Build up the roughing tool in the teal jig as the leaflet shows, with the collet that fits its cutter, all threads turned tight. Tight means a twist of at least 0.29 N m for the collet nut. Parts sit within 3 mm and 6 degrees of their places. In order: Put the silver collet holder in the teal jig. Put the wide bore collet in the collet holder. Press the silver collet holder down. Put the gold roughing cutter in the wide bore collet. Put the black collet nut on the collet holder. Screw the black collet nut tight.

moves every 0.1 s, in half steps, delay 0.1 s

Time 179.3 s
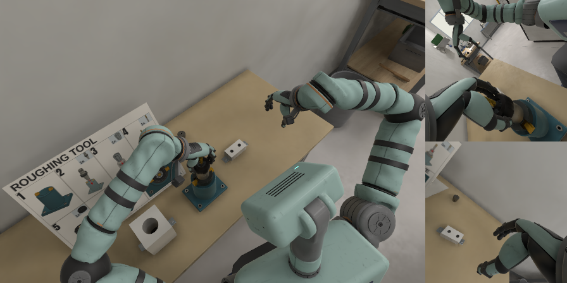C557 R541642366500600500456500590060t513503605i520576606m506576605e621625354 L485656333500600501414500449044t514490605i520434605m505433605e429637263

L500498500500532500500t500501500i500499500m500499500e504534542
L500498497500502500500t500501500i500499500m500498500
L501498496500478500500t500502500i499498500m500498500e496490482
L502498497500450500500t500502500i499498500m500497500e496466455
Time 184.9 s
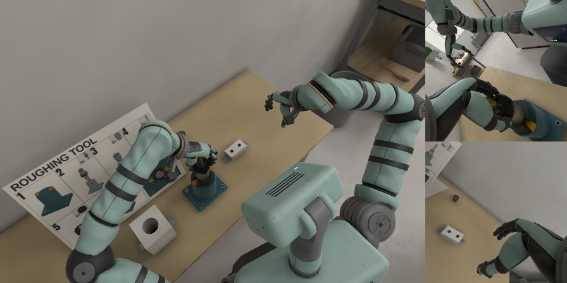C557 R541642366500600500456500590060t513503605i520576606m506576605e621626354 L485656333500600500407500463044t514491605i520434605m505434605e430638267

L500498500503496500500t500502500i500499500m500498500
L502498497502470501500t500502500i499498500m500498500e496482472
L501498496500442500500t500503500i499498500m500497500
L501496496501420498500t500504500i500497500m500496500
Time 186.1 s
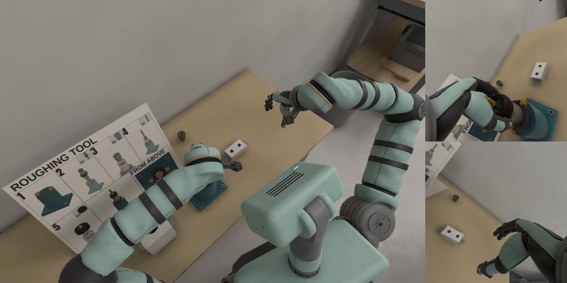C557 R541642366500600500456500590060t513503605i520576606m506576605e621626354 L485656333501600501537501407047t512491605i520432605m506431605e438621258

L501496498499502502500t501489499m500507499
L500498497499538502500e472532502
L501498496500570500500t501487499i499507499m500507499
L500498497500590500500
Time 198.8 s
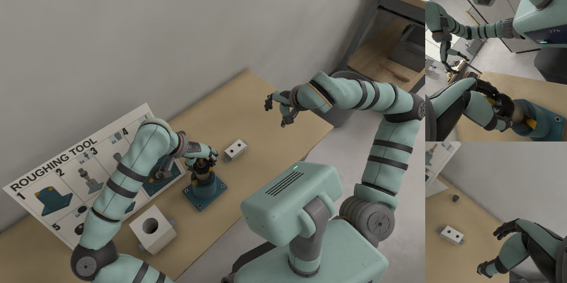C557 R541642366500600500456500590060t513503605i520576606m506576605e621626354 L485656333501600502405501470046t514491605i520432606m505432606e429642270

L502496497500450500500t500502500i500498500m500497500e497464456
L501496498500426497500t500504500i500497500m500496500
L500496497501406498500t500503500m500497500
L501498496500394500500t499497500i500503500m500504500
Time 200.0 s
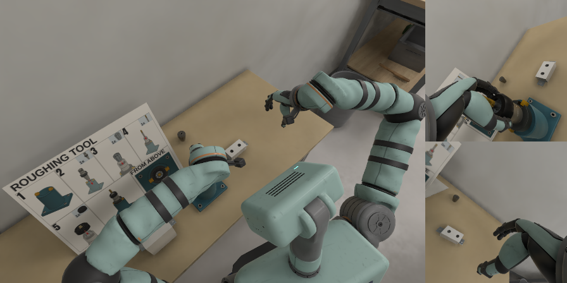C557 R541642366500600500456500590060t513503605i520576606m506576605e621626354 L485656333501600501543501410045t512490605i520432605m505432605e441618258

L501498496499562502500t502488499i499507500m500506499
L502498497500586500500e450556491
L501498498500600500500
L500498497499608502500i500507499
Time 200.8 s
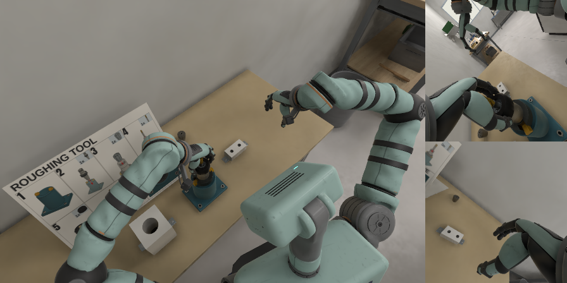C557 R541642366500600500456500590060t513503605i520576606m506576605e621626354 L485656333500600501423501436044t514490605i520433605m505433605e429635260

L502498497500562500500t500497500i500502500m500501500e506536559
L502498497500538500500t500501500i500499500m500499500e504540550
L502500497499518502500t500501500
Lt499502500i500498500m500498500
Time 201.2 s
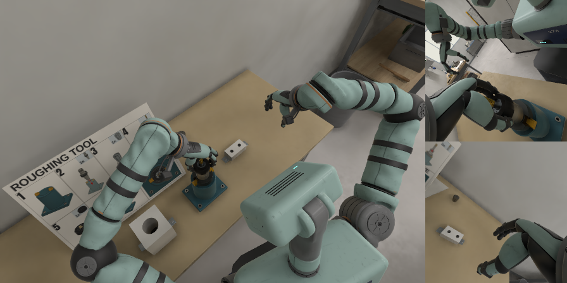C557 R541642366500600500456500590060t513503605i520576606m506576605e621626354 L485656333501600502404501472046t515491605i520432605m505432605e429642270

Lt500502500i500497500m500497500
L500496497t500504500i500496500m500496500
Lt500503500
L501498498500498500500t499501500
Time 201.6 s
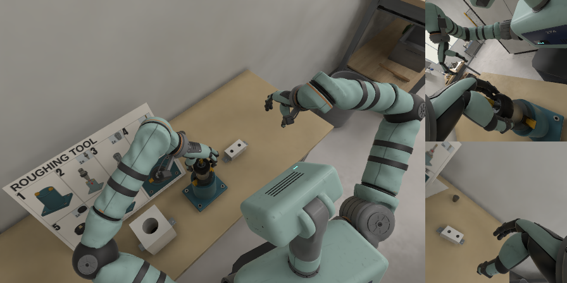C557 R541642366500600500456500590060t513503605i520576606m506576605e621626354 L485657333500600501404500472052t514494605i520429605m505429605e430643271

L503496500500492500500
L502494501500480500500t499499500m501499500e499488487
L501494498500458500500e496474465
L500496497501440498500e496464450
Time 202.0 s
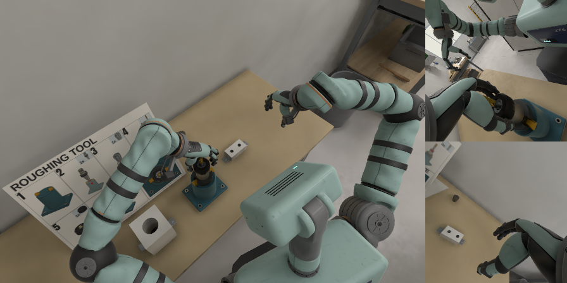C557 R541642366500600500456500590060t513503605i520576606m506576605e621626354 L485656334500600501408500461054t514494605i520428605m505428605e430641269

L500496497501426498500t499500500
L500496497501416498500
L501496498501412498500
L503496500501410498500t500499500i500503500m500503500
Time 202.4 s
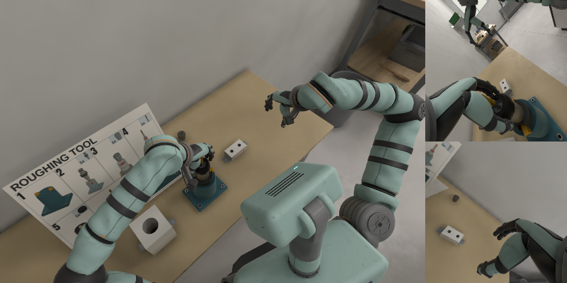C557 R541642366500600500456500590060t513503605i520576606m506576605e621626354 L485656333500600501445501417054t513494605i520428605m506427605e429634258

L504496498500410500500t500496500i500505500m500505500e522466496
L502496497500412500500i500505500m500505500
L501496498500418500500t500496500i500505500m500505500
L501496498502424501500t500501500i500505500m500505500e544456517
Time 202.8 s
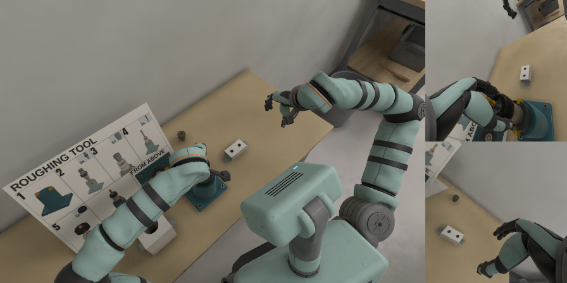C557 R541642366500600500456500590060t513503605i520576606m506576605e621626354 L485656333501600501501501400048t513492605i520432605m506431605e434626256

L501496498502442501500i499500500m500501500
L502496497502464501500t500496500i499501500m500502500e520486520
L501498496499496502500t501490499i499503500m500503499
L500498497499528502500t501488499i499506500m499506499
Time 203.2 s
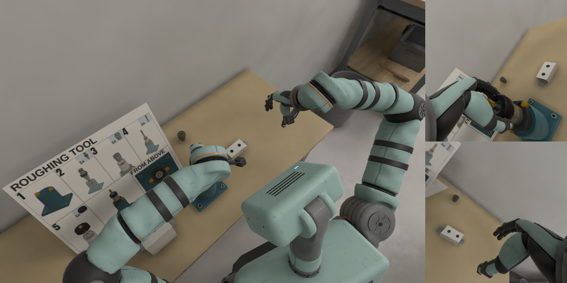C557 R541642366500600500456500590060t513503605i520576606m506576605e621626354 L485656334500600502544501410046t513492605i520433605m506432606e441619259

L500498497500562500500i500506499
L500498497500588500500t499488499i500508499m500508499e450556491
L500498497499602502500
L500498497500608503500i499507499
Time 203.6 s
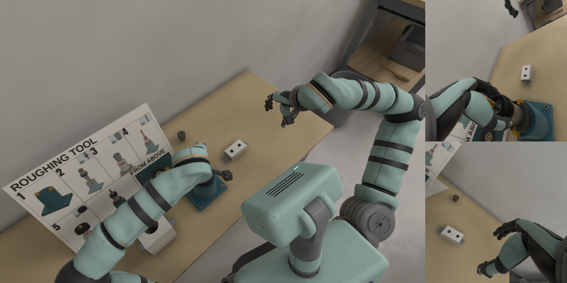C557 R541642366500600500456500590060t513503605i520576606m506576605e621626354 L485656333500600501494501400044t514490605i521434605m505434605e434626257

L500498497502610501500e474548518
L498498499500608500500
L497498500500600500500
L498498499500588500500t498491499i499505500m500505499e507526555
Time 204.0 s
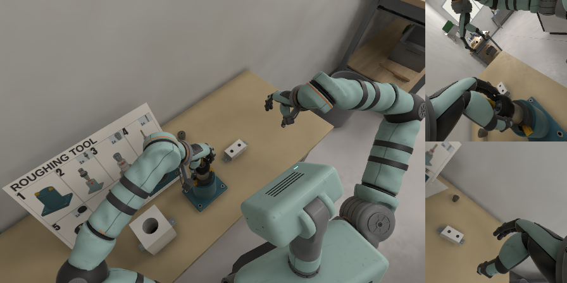C557 R541642366500600500456500590060t513503605i520576606m506576605e621626354 L485656333499600501424500436044t515491605i520435605m505434606e429635260

L500498500500564500500t499497500i500502500m500502500e506536556
L500500500500536500500t499500500i500499500m500499500e501542546
L500500500500506500500t500501500m500498500
L501498498498480499500t500502500i500498500m500498500e498492489
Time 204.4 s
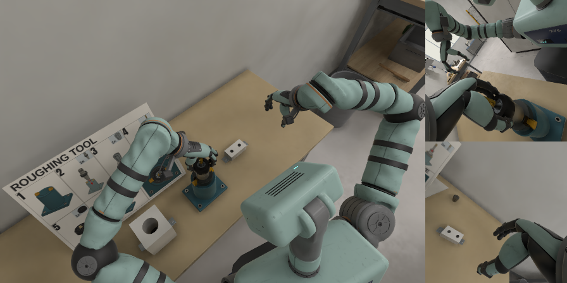C557 R541642366500600500456500590060t513503605i520576606m506576605e621626354 L485656334500600502405501469046t514492605i521433605m505433606e430642270

L501494496498452499500t500502500i500498500m500497500e497464456
L501494496500426500500t500504500i500496500m500496500
L501496496500406500500m500496500
L501498498501396498500t498497500i499503500m500504500
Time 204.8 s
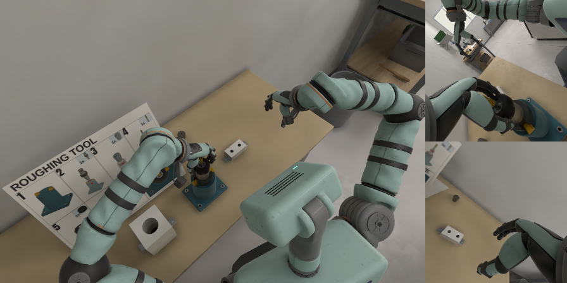C557 R541642366500600500456500590060t513503605i520576606m506576605e621626354 L485656333500600501421500439051t514494605i521431605m505430606e429637263

L501498498503392500500
L503496500501390498500i500505500
L503494500501394498500t500496500i500502500m500501500e541448508
L501496498502404501500t500501500i500499500m500501499
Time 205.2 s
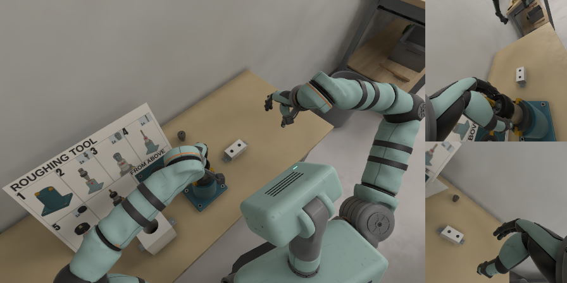C557 R541642366500600500456500590060t513503605i520576606m506576605e621626354 L485656334501600500489500401047t513492605i520433606m505432606e433627256

L501496498502428501500t501496500i500502500m500503499
L502496497502454501500t501492499i500504499m500506498e526482522
L501496496502492501500t501488499i499507499m500507499
L500498497500528503500t501490499
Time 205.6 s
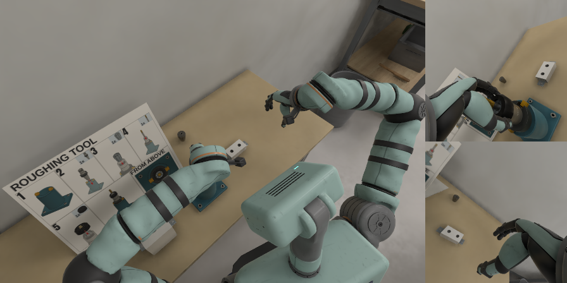C557 R541642366500600500456500590060t513503605i520576606m506576605e621626354 L485656334501600501543501410045t513490605i520433605m505433605e441619259

L500498497499560502500t500488499i499507500m500508499
L501496496500586500500e450554491
L500498497500600500500
L500498497500608500500m500508498
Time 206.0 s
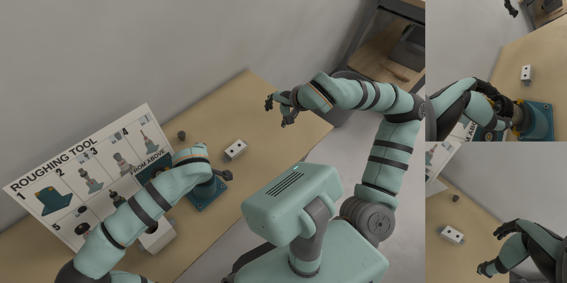C557 R541642366500600500456500590060t513503605i520576606m506576605e621626354 L485656333500600501494501400044t514490605i520434606m505433606e434626257

L500498497502610501500e476548522
L498498499502610501500
L498498499500600500500
L500498500500586500500t498491499i500505499m500505499
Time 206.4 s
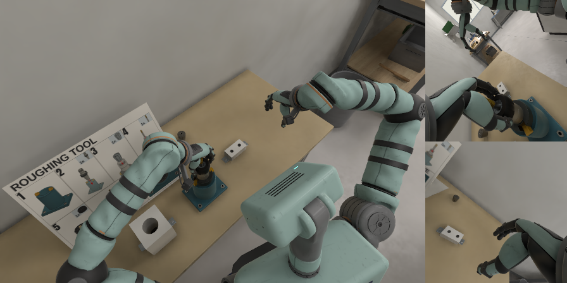C557 R541642366500600500456500590060t513503605i520576606m506576605e621626354 L485656333500600501423501436044t515491605i520434606m505434605e429635260

L501498498500562500500t499497500i500502500m500502500e506536556
L500500497500538500500t500501500i500499500m500499500e501546550
L498500499500518500500t500501500m500498500
L501498498500506500500t500502500i500498500m500498500
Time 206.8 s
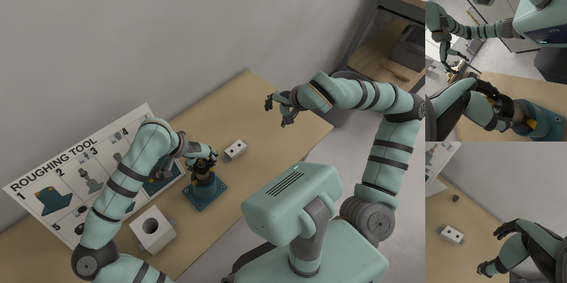C557 R541642366500600500456500590060t513503605i520576606m506576605e621625354 L485656333500600502404501471046t515492605i521433606m505433606e430642270

Lt500503500i499498500m500498500
Lt500504500i499496500m500496500
Lt499502500i500495500m500495500
Lt499500500m500497500
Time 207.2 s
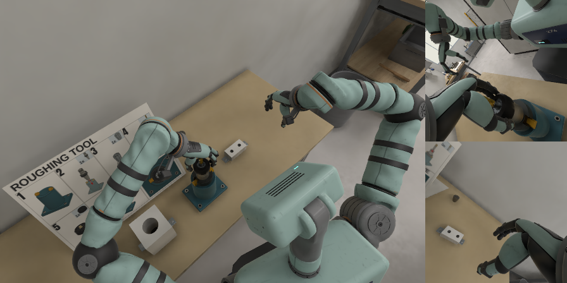C557 R541642366500600500456500590060t513503605i520576606m506576605e621625354 L485656333500600502404501472053t514495605i520430606m505430606e430643271

L501498498500496500500
L501496498500486500500t499499500
L501496498500470500500e498480476
L501496498500450500500i500501500e499460454
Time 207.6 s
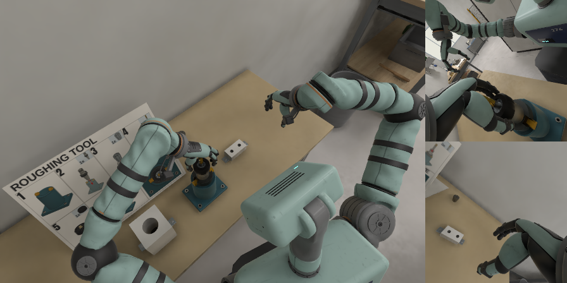C557 R541642366500600500456500590060t513503605i520576606m506576605e621625354 L485656334500600501406501465055t513494605i520427606m505428606e429642270

L500496497500432500500
L501494496501418498500
L502496497501412498500
L501496498501412498500
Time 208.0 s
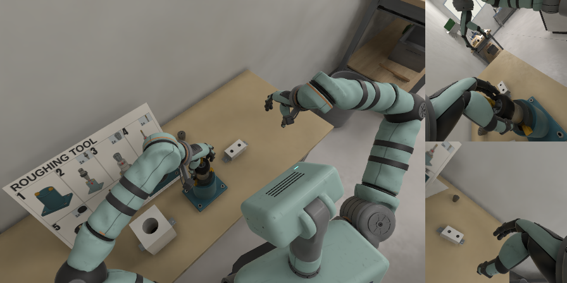C557 R541642366500600500456500590060t513503605i520576606m506576605e621625354 L485656333500600501438501421054t513494605i520428606m505428606e429634260

L501498498501412498500t500496500i500503500m500505500
L501498498501412498500e526466502
L501496498500414500500t500496500m500505500
L501496498500418500500t500496500i500503500m500505500
